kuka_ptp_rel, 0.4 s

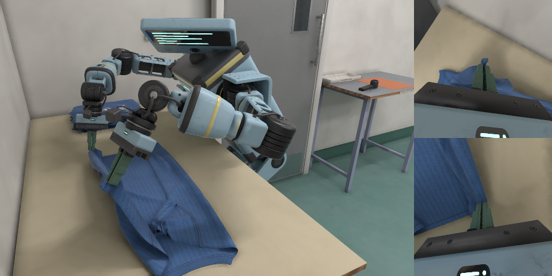R joints 138 10 -108 80 -79 63 -21, 597 22 66, 19 20 -96, 98 -5 18, 2. L joints 122 79 -67 101 72 -83 -143, 567 526 204, 56 17 -81, 29 -96 0, 4. Torso joints 296. Base. Camera 607 1160 572, -36 -84 -41, -92 40 0

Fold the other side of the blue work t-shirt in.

R: PTP_REL {A1 -1.66, A2 -0.73, A3 0.42, A4 -4.13, A5 1.45, A6 -0.27, A7 3.08}
R: GRIP(0.0)
L: PTP_REL {A1 -1.30, A2 -4.25, A3 -2.65, A4 -5.64, A5 -3.65, A6 5.69, A7 -0.22}
L: GRIP(6.2)
